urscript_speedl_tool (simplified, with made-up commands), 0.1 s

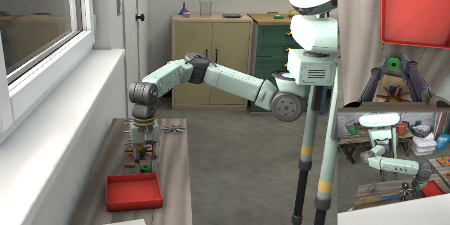R -75 615 1167, 0 100 0, -97 0 -22, 34. Base. Camera 644, 0 35 94, 100 0 0

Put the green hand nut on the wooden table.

speedl(in_tool([0.000, -0.001, 0.012, 0.00, 0.00, 0.00]), a=5)
rq_move(194)
set_base([0.000, 0.000, 0.00])
